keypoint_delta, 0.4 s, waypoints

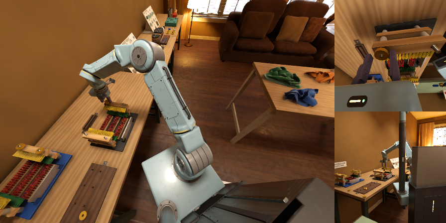R -361 523 458, 0 100 0, 100 0 -9, 41. Camera 1464, 0 81 59, 100 0 0

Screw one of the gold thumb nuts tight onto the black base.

R495501504538500492460500506
